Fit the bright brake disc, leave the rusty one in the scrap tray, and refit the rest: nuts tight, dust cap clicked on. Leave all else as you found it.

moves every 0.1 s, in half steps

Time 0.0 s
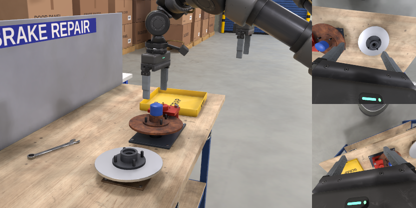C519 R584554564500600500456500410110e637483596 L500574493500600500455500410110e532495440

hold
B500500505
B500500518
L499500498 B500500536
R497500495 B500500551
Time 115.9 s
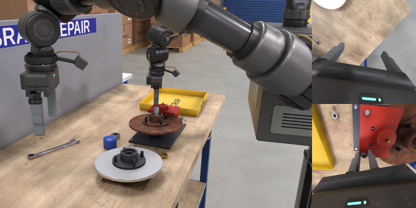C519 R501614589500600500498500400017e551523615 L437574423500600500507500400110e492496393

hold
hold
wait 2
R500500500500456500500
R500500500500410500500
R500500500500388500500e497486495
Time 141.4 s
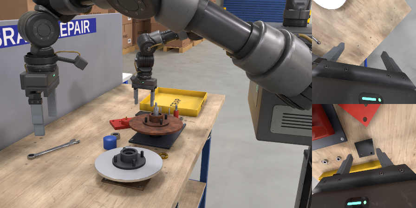C519 R486622615499600499406500534070e543529610 L437574423500600500507500400110e491496393

R513412439493510502500
R518426422494510500500
R522436410494510500500
R522444402493510502500
R521450398493510502500
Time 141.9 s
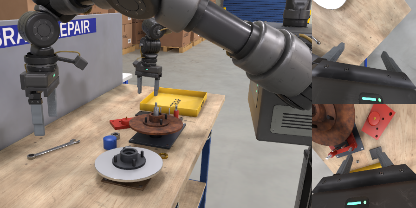C519 R491604594497600494409499542070e550519613 L437574423500600500508500400110e491496393

R524458396491510502500e507476498
R524466395491510502500
R523472392493510502500
R523480390493510502500
R524494386493512504500
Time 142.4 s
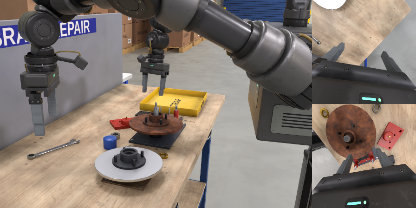C519 R497597567493599489413499550070e550515612 L437574423500600500508500400110e491496393

R525510393493512504500
R519540420493508502500e470518483
R509568453494506500500
R506588481
R501586496
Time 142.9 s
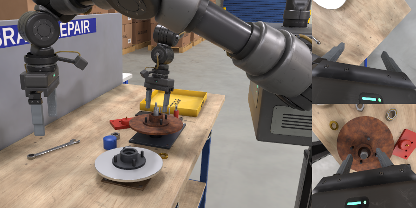C519 R501611552491599486417500555070e542521608 L437574423500600500508500400110e492496393

R501568502
R502546501
R501522498
hold
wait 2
R502500501500500500460
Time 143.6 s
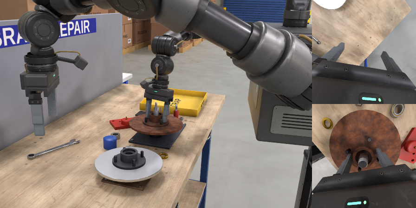C519 R501619552491598485417500555070e541529608 L437574423500600500507500400110e492496393

R502500501500500500460
R500500500500500500460
R500500500500500500460
R500500500500500500490
R500500500500500500490
R500500500500500500490
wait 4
R500492500
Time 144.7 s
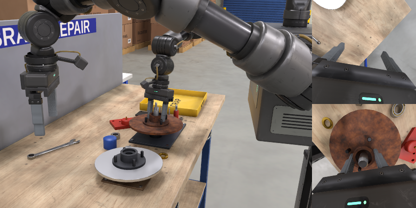C519 R501619552491598485417500555054e541529609 L437574423500600500507500400110e492496393

R500484500
R500476500
R500468500
R499460498
R499454498
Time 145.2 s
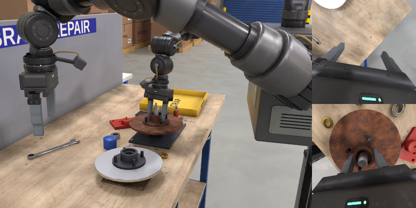C519 R501619553492599485417502555054e541528608 L436575423500600500508500400110e492496393

R499456498
hold
hold
hold
R501460498
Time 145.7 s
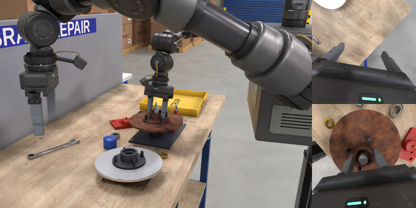C519 R501616553492599485417501555054e541527608 L436575423500600500507500400110e492496393

R501440498e512460501
R499420498e516446501
R501410498
R500402500499504504500
R504384509501508504500
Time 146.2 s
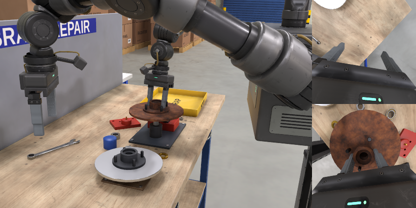C519 R501605553492599486417501555054e544518608 L436575423500600500508500400110e492496393

R508394536501518504500
R517416565501526504500
R525452586499530502500e573494542
R527468595499528502500e576492539
R526478597499528502500e575496534
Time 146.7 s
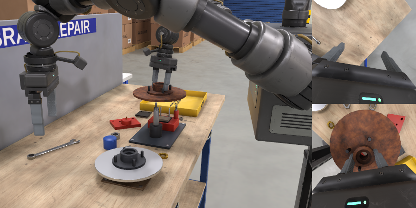C519 R504591567489599488429501571054e559513616 L437575423500600500508500400110e492496393

R525484593499530502500e574506534
R526488591499532502500e568516530
R526490591501530502500e565518527
R527492593501528502500e562524524
R527496593499530502500e557520519
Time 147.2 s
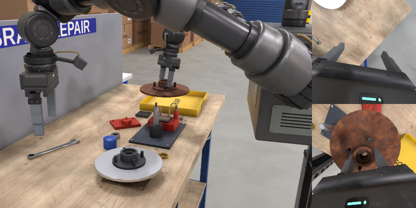C519 R510594595485599492452500588054e576519625 L436575423500600500508500400110e492496393

R526498591499530502500e552520515
R526500589502530501500e546520513
R527500587502528501500e540524512
R525502586501530502500e537518509
R525504586501530502500e531520507
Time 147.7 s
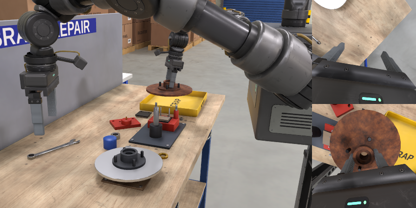C519 R516601620484599496477501597054e587526628 L436575423500600500508500400110e492496393

R525506586501530502500e526518505
R523506586501528502500e522516504
R523508586501530502500e516514503
R524510582502530501500e506514502
R523512579501530502500e498514501
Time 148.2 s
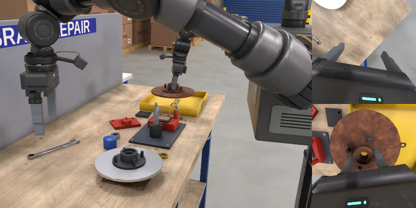C519 R522611644484599500504501600054e592531630 L436575424500600500507500400110e492496393

R522516577501528502500e492510500
R522520577503528503500e488508499
R519524570504528501500e480516498 L505500491500500500500
R516524561504530501500e480512498
R511524541501528502500e480508496
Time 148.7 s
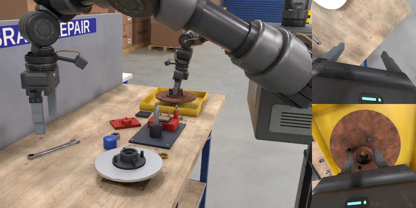C519 R527624665484599505530500595054e589536630 L437574424500600499508499400110e491495393

R508520523501526502500e486512498 L503500488
R503508505502518501500e490516499
R501498496502512501500
R498492491
R501488490
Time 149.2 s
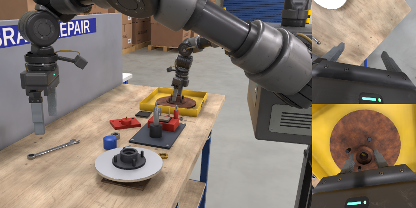C519 R528633669484598508545500589054e585540629 L437574424500600499507499400110e491496393

R503488490
R502488492
hold
hold
R500508494500500500514
hold
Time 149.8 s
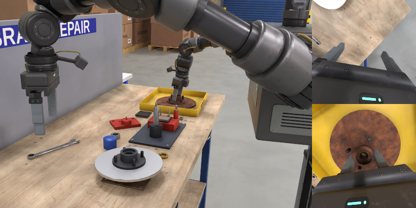C519 R528633669484598508545500589054e585540629 L437574423500600500507500400110e491496393

hold
hold
R504500501
R504476501
R503446497
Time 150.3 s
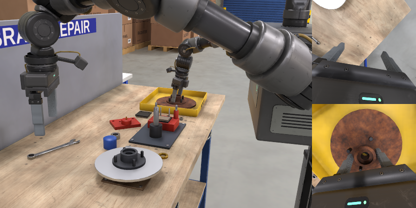C519 R527632668484598508545500589068e585540629 L437575423500600500508500400110e491496393

R498418485500494500500
R494406471500488500503
R486410446500482500500
R480424419501478498500
R474440401499478498500
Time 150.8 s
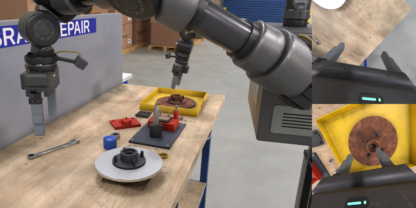C519 R525611658483598507534500594071e592534630 L437574423500600500508500400110e491496393

R472452394498478499500
R470462387498476499500e490480497
R469466385498476499500e483468495
R471472385499478498500e471470494
R471476383498478499500e467466491
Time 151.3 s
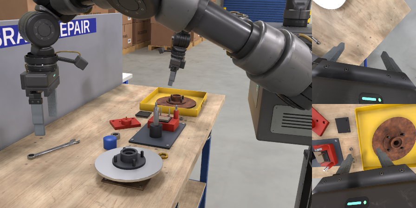C519 R517600630482598503515499599071e590528629 L437574423500600500508500400110e491496393

R469480383498478499500e458462488
R469480383498476499500
R470484381498476499500
R470486381498478499500
R471488383499478498500
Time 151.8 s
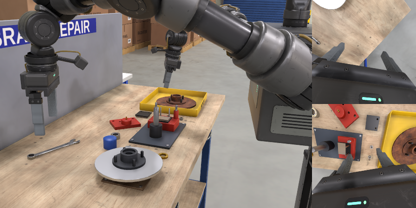C519 R510596601482598500496499600071e577520625 L437574423500600500508500400110e491496393

R470490381499476498500e424464468
R469492383498476499500e420466460
R469492383498478499500e420470458
R469494383498478499500e416474451
R471498383500478500500e416476445
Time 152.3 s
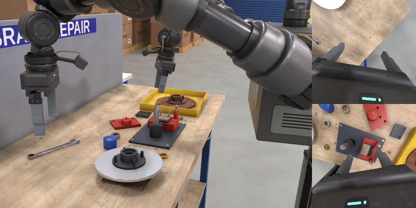C519 R502594571484599496476500597071e556512615 L437574423500600500508500400110e491496393

R469498383499478502500e416480438
R471500383500478500500e417484433
R471500383498476499500e421488427
R471504383498476499500e423492422
R469506385498478499500e426494418
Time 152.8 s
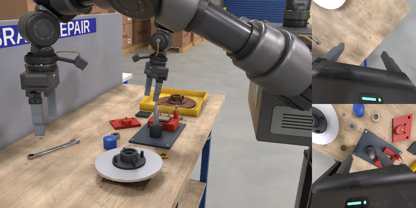C519 R495594541485599493456500590071e535508596 L437574423500600500508500400110e492496393

R470508387500478500500
R471510385499478502500
R471514383499478502500
R471518385500478500500
R470522387500478500500
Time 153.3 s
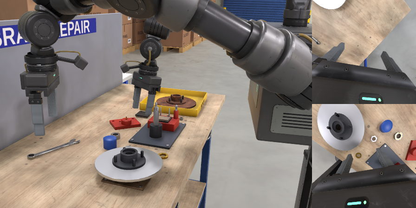C519 R487597511487599490440500580071e518509572 L437574423500600500508500400110e491496393

R471528390499478502500e458520400
R473536392499478502500e464522400
R474548401498478501500
R477558412498478499500
R484560441500478500500
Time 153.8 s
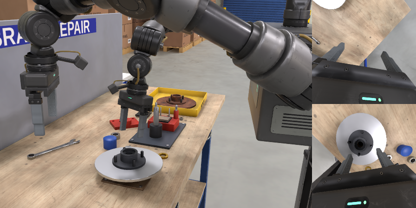C519 R481608484489599487425501566071e509517547 L437574422500600500508500400110e491496393

R490552468499478502500
R496532491499486502500
hold
hold
hold
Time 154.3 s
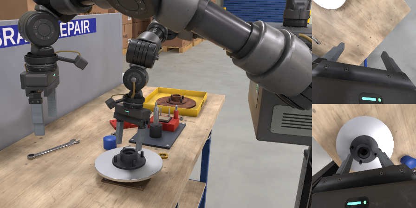C519 R479615480490599486419500558071e507522542 L437574423500600500508500400110e491496393

hold
R500524500
R502546501
R502552501500498500500
R502542501
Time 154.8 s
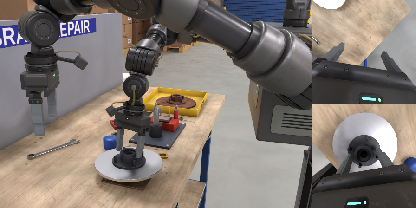C519 R480621480490599486419500558071e506527542 L437574423500600500508500400110e491496393

R502524499
hold
R500500500
R499500502500500500460
R499500502500500500460
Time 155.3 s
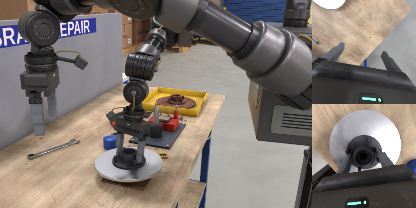C519 R480626480490599486418500557071e506530541 L437574422500600500508500400110e491496393

R500500500500500500460
R502500501500500500460
R500500500500500500490
R500500500500500500490
R500500500500500500490
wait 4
R500492500
R500484500
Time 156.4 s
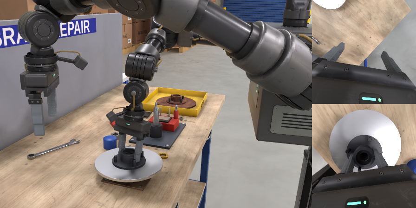C519 R480626480490599486418500557054e506530542 L437575423500600500508500400110e491496393

R500476500
R500468500
R500460500
R501454498
R503460497
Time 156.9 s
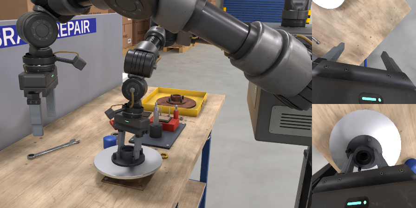C519 R479623480491599486418501557054e506528542 L436575423501600500508500400110e492496393

R506450500
hold
hold
hold
R505464504
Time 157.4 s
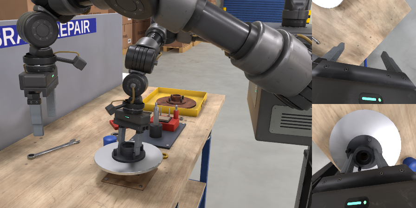C519 R479620480491599486418501557054e507526542 L436575423500600500508500400110e492496393

R505444510
R511428526
R519426543
R525426565e522454569
R527426581499500502500e529452579
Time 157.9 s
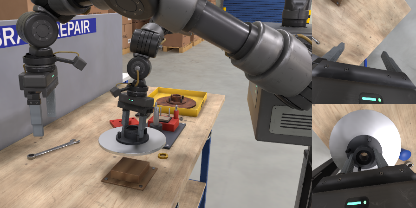C519 R482609488491599486418501557054e509518552 L436575422501600500508500400110e491496393

R529430587e536452585
R530436590499498502500e542454587
R532442590e546460586
R532444590e552464588
R534446593e557468585
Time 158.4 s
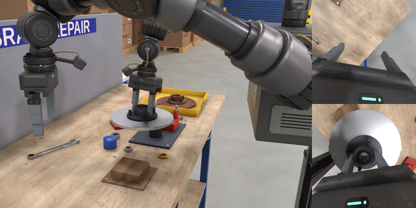C519 R489597514491599486417500556054e519509574 L436575423501600500508500400110e491496393

R533450595498500501500e562472582
R533454597e567476584
R533458597499500502500e569482578
R533464595e570490574
R534470593e570496568
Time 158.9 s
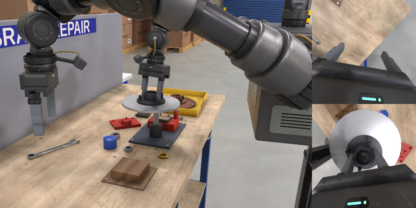C519 R496592539491599486417500555054e535507596 L436575423500600500508500400110e491496393

R530480584e564500558
R527490574499500502500e557504548
R520500547e537510531
R513504527e520512518
R507504506498500499500e507508506
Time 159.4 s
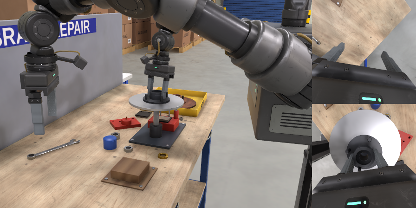C519 R501596553490598485417500555054e546511607 L436574423500600500507500400110e491496393

R504498499e501504498
R506490495e499500496
Re503492497
R505476497e505490497
Re502490499
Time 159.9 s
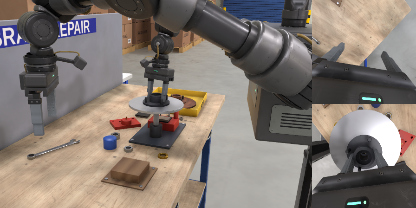C519 R500599553491598485417501555054e545512608 L436575423500600500508500400110e491496393

Re502490499
Re502490499
Re502490499
Re502490499
Re502490499
R507474496e505490497
R510472495e507486498
Re504486499
Re504490499
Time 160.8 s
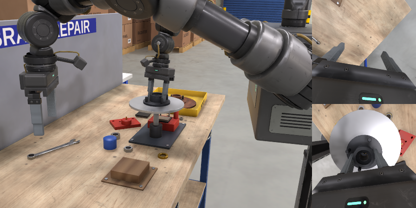C519 R501598553491598485417501555054e545512608 L436575423500600500508500400110e491496393

Re502490499
Re502490499
Re502490499
Re502490499
Re502490499
Re501490496
R505478497e502490494
R505484497e500494494
R505492497e498498493
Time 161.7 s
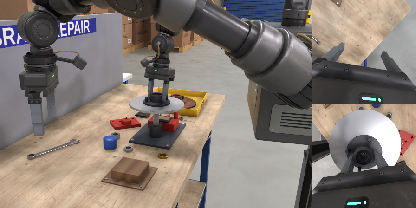C519 R501599553491599485417501555054e545512608 L436575423500600500508500400110e491495393

R505498497e497502495
R505498497e497504495
R505496497e503492497
R505496497e503492497
R505490497e504494499
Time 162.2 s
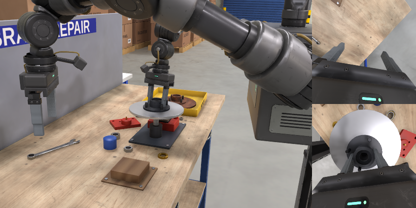C519 R501604552491598485417501555054e544514607 L436575423500600500508500400110e491496393

hold
hold
hold
hold
R504492499
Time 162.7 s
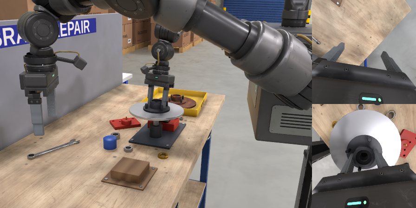C519 R501605552491598485417501555054e544515607 L436575423500600500508500400110e492496393

R504508499
R506518500
R505518497500500500500
R505518497
R505516497
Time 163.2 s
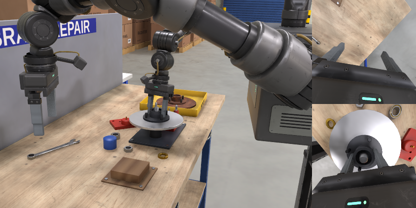C519 R501616552491598485416501555054e541521607 L436575423500600500508500400110e491496393

R505508497
R505498497
R504486499
hold
hold
hold
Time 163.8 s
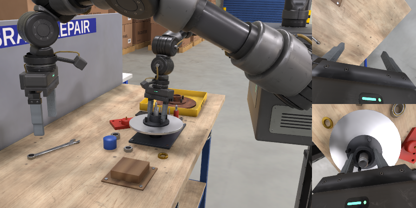C519 R501619552491598485416501555054e540524607 L436575423500600500508500400110e491496393

R503498497502500501514
hold
R505498497
hold
R503502503
